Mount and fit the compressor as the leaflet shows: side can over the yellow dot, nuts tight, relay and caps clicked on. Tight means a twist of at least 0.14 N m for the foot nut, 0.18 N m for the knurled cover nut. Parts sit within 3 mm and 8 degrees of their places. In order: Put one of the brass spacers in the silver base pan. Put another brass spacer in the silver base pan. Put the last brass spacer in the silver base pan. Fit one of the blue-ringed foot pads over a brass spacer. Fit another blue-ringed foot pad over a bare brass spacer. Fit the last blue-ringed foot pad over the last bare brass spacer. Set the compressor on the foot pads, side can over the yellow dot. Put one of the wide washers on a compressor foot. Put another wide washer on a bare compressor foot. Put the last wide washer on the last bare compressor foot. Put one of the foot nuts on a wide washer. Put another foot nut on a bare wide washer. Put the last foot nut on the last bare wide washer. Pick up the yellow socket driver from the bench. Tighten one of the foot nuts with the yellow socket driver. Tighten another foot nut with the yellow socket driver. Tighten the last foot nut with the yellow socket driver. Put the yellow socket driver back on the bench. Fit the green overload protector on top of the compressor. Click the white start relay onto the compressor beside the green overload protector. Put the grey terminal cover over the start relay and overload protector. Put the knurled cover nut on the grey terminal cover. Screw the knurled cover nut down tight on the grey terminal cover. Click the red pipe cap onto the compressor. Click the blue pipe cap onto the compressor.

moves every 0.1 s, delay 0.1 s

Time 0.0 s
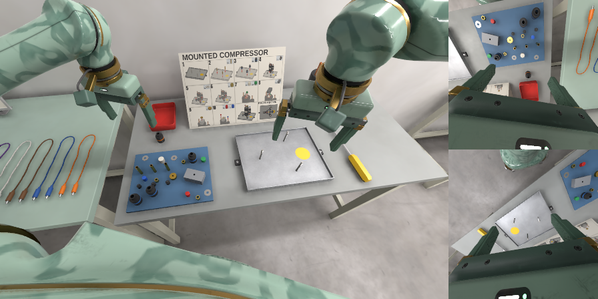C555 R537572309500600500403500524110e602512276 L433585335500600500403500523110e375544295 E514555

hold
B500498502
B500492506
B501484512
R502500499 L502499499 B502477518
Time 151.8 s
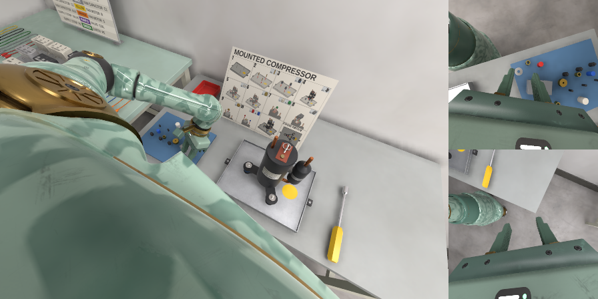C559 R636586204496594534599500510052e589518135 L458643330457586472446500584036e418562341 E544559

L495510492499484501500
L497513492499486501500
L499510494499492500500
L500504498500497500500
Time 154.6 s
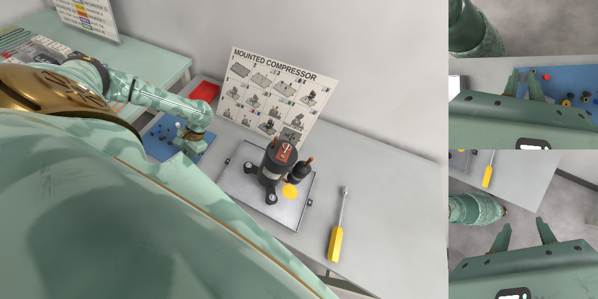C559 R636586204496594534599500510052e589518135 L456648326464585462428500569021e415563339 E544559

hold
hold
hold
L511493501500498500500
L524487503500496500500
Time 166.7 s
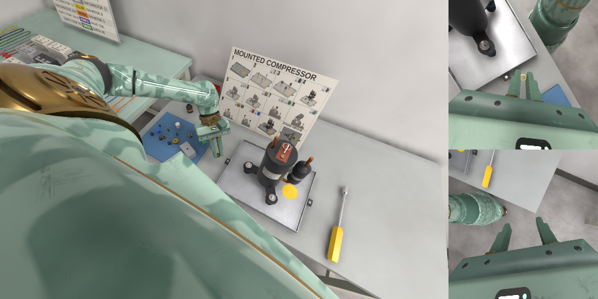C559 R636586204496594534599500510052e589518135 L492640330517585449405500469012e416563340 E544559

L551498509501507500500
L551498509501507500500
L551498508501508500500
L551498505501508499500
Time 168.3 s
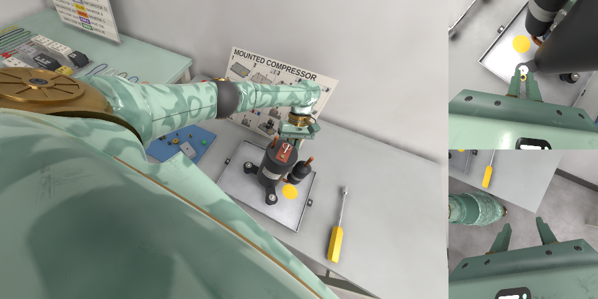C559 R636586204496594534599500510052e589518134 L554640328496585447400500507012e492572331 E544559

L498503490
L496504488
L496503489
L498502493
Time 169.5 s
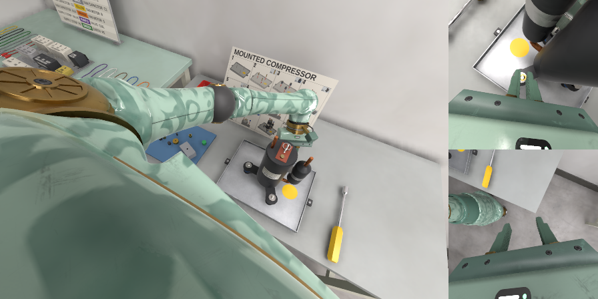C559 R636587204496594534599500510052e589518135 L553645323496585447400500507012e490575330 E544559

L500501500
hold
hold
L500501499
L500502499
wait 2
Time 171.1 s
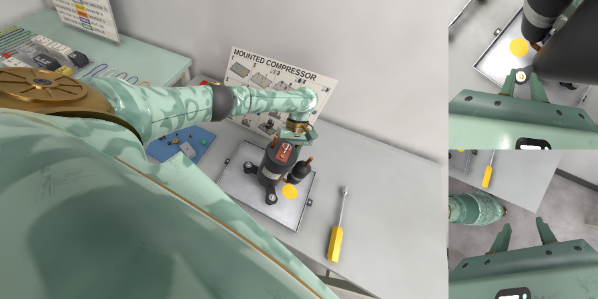C559 R636587204496594534599500510052e589518135 L552643324496585447400500507028e489575331 E544559

L462493526499496500500
L455499528499495500500
L454501526499495500500
L453503524500495500500
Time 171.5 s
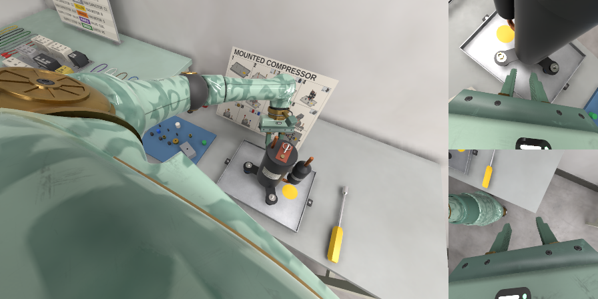C559 R636586204496594534599500510052e589518134 L536639335500585447400500501028e473574340 E544559

L452503522500495500500
L450503521499494500500
L449503518499494500500
L449504516499495501500
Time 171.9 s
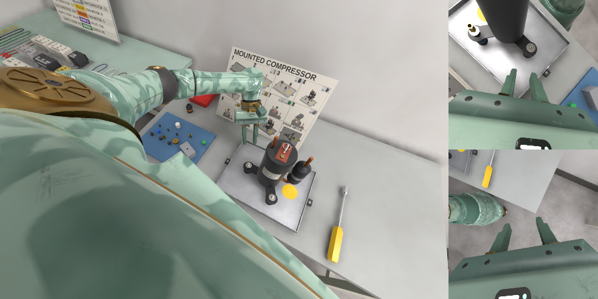C559 R636586204496594534599500510052e589518134 L516640345505585447400501492028e453573344 E544559

L449503515500495501500
L449503514500495500500
L449503515499495500500
L449504516499494500500
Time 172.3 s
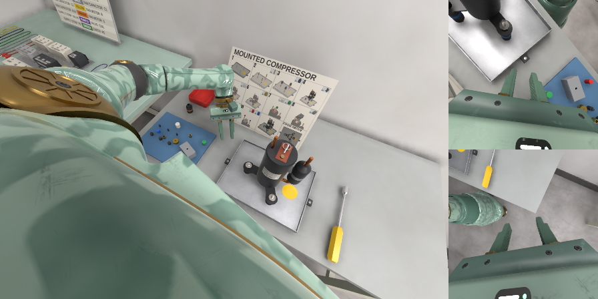C559 R636586204496594534599500510052e589518135 L494642351509585448401501485028e435569344 E544559

L450504517500494500500
L450503519500495500500
L451504520500495500500
L452506520500495501500
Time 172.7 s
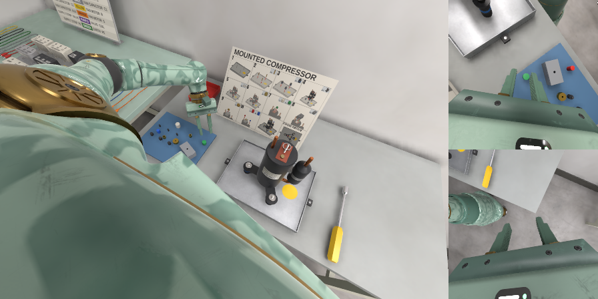C559 R636586204496594534599500510052e589518135 L473643359513585449403501477028e422564342 E544559

L458509518500495501500
L468511514
L480510509500498500500
L492506504
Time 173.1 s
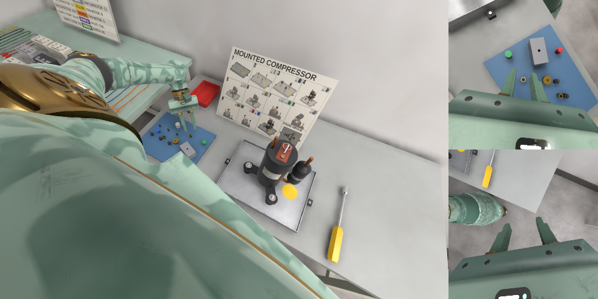C559 R636586204496594534599500510052e589518134 L457647365516585449404500471028e417563340 E544559

hold
hold
hold
L500510499500500500495
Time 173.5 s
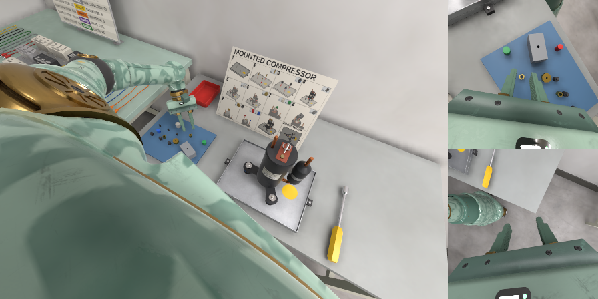C559 R636586204496594534599500510052e589518135 L456648366516585449404500471028e418563340 E544559

L499520499
L500523498
L500520499
L500515500501500501500
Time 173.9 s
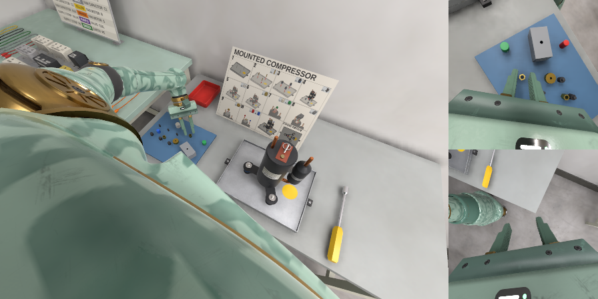C559 R636586204496594534599500510052e589518134 L456656365516584449404500470023e421568340 E544559

L500509500
L500504500
hold
hold
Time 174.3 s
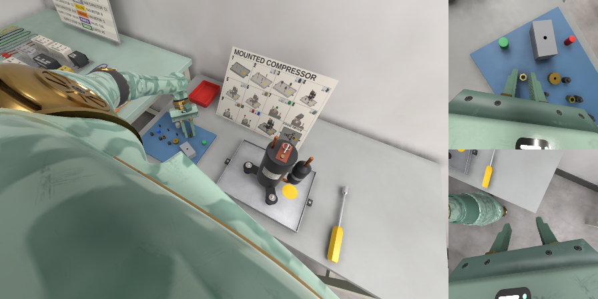C559 R636586204496594534599500510052e589518134 L456659365516585449404500470023e424571339 E544559

L500500500500500500477
hold
hold
hold
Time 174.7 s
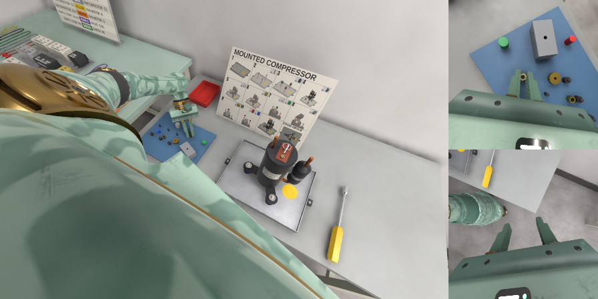C559 R636586204496594534599500510052e589518135 L456659365515585449404500470012e424571339 E544559

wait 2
L499497500
L499486500
L499473499
L500468499
L500470499
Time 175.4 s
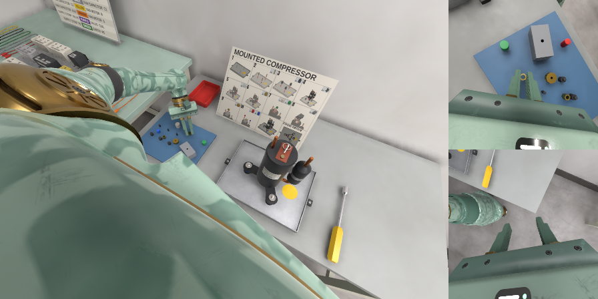C559 R636586204496594534599500510052e589518134 L456654365515585450404500471012e420567339 E544559

L500482500
L500493500
hold
hold
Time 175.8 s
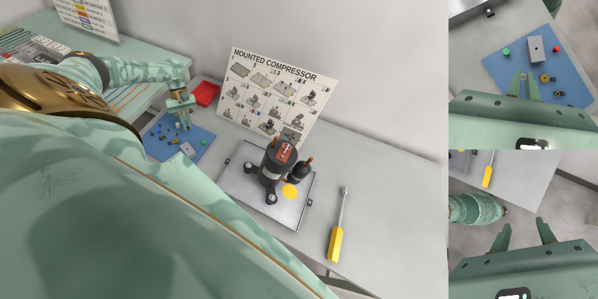C559 R636587204496594534599500510052e589518135 L456646365516585450404500470012e416562340 E544559

L509492493500497500500
L521485486500494500500
L533486477500490500500
L542491472499488500500
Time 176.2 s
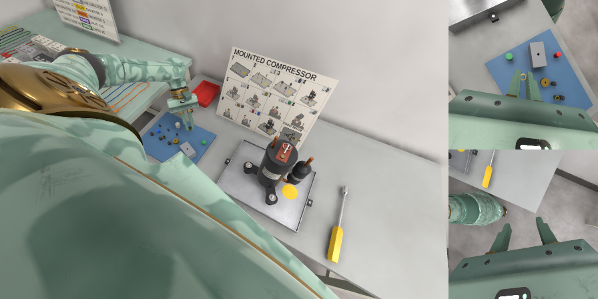C559 R636586204496594534599500510052e589518134 L460643363517585451406500467012e414559340 E544559

L546494469499486499500
L548495469500486499500
L547495468500485499500
L547495469500485499500
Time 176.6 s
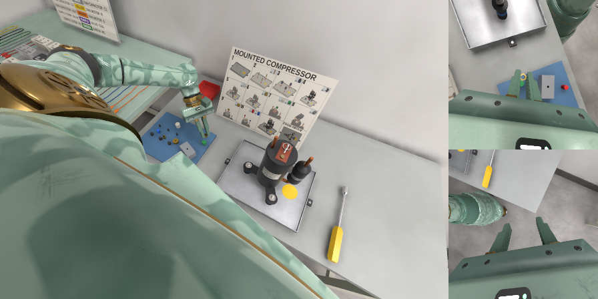C559 R636586204496594534599500510052e589518134 L479640351526585454414499450012e412559339 E544559

L547495469500486499500
L547495469500486499500
L546496469500487500500
L544498471500488500500
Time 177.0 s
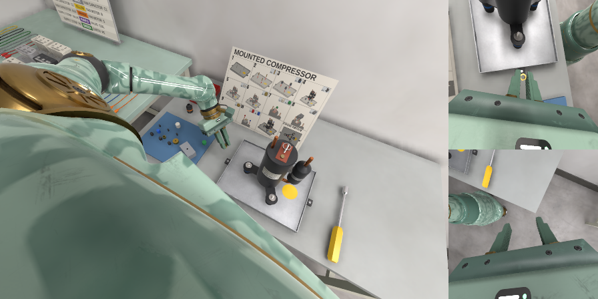C559 R636586204496594534599500510052e589518135 L498639338535585461426500433012e416562340 E544559

L536504477500490499500
L525508484500493499500
L512507491
L503503497500499500500
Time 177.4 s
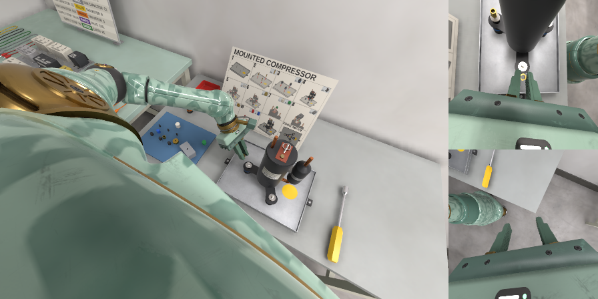C559 R636587204496594534599500510052e589518135 L513639329540585466435500424012e423570340 E544559

hold
hold
hold
hold
L504501497
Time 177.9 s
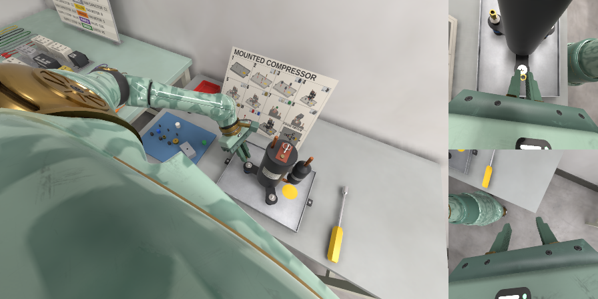C559 R636586204496594534599500510052e589518135 L515641327541585467437500422012e424571339 E544559

L507503494
L509503493
L508503493
L505503496
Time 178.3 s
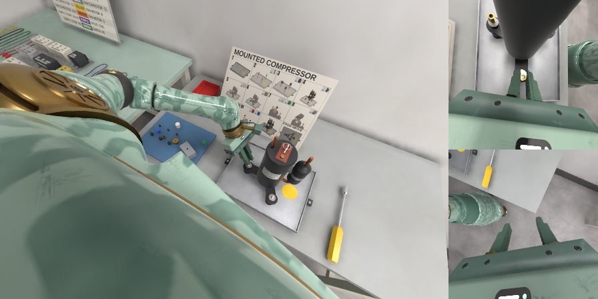C559 R636586204496594534599500510052e589518135 L518642325541585466437500423012e426572339 E544559

L502502498
L500502499
L500503500
L500504500
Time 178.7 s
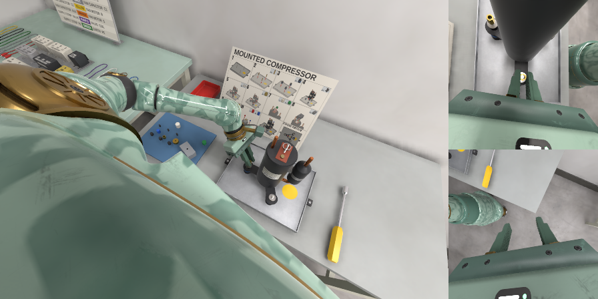C559 R636586204496594534599500510052e589518135 L518643324541585467437500423012e427574339 E544559

L500504500
L499505500
L499505500
L500503500
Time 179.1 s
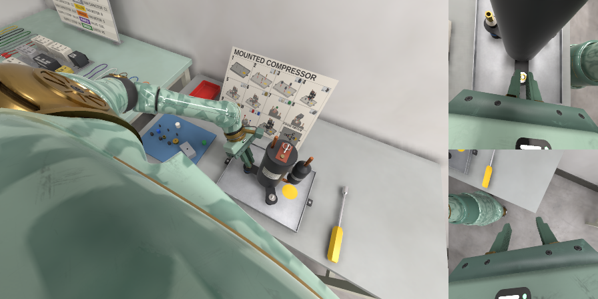C559 R636586204496594534599500510052e589518135 L518645324541585466437500423012e428575338 E544559

hold
hold
L500501500500500500516
hold
L500501500
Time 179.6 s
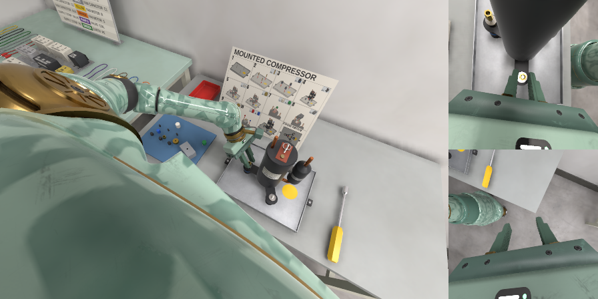C559 R636587204496594534599500510052e589518135 L518646324541585466437500423028e428575338 E544559

hold
L500498500
L499488499500501500500
L497478499500503500500
L489480501500510500500
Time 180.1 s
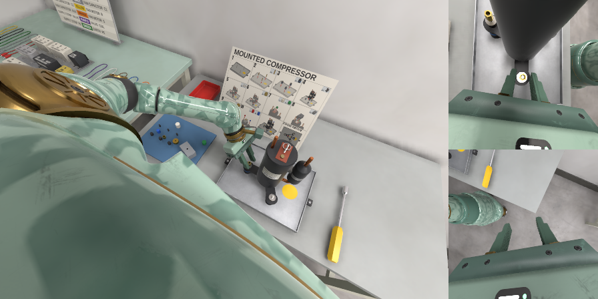C559 R636586204496594534599500510052e589518135 L518644324541585466436500423028e428574339 E544559

L481488503500516500500
L475495506500519500500
L473499507499520500500
L472500509499520500500
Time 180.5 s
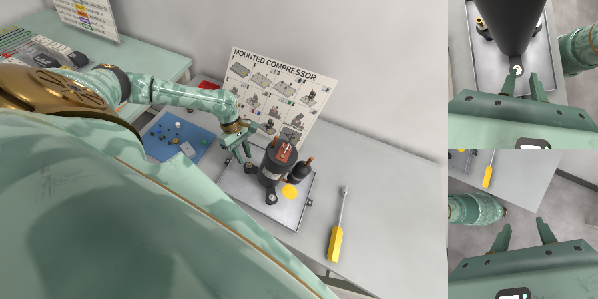C559 R636586204496594534599500510052e589518135 L512638325534585459423500437028e425569341 E544559

L472501509500520500500
L471501510500520500500
L470501511500519500500
L468501512500519500500
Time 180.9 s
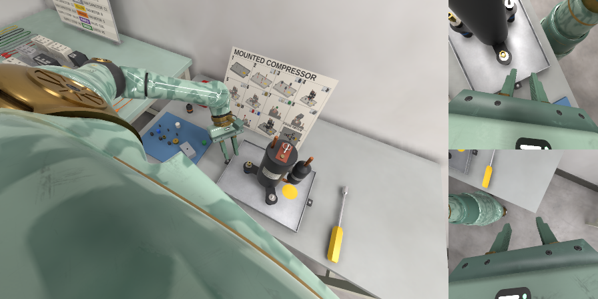C559 R636586204496594534599500510052e589518135 L500639329521585451408500462028e422566341 E544559

L468502513500520501500
L467502514501520501500
L467501514501519501500
L465501516501519501500
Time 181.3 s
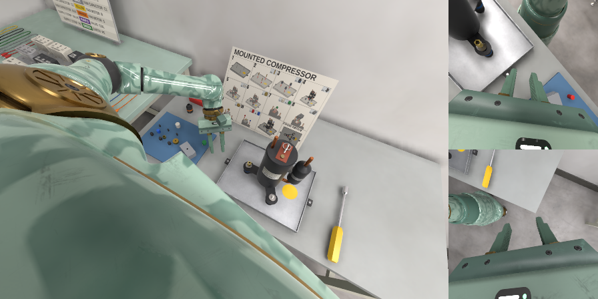C559 R636586204496594534599500510052e589518135 L486639335506585447401500489028e420563342 E544559

L465502517501520500500
L465502518501520500500
L465502518501520500500
L465501517501519500500
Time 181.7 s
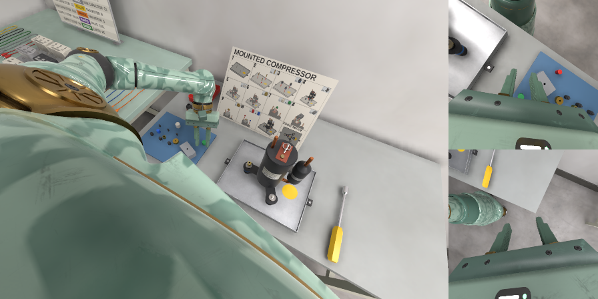C559 R636586204496594534599500510052e589518135 L472640342491585449402501517028e418561342 E544559

L464501517501519501500
L465501517501520501500
L465501517501520500500
L466501517500519500500
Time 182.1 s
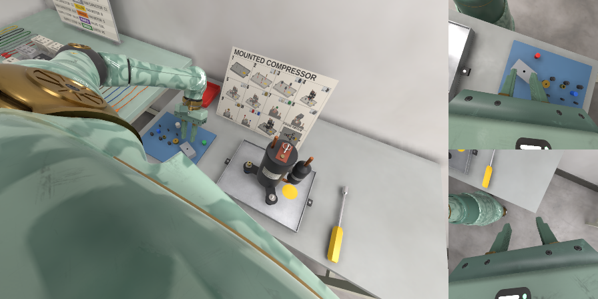C559 R636586204496594534599500510052e589518135 L457640349477586454410500544028e415558341 E544559

L466502517500519501500
L466502517500520501500
L466502516500520501500
L466504516500519501500
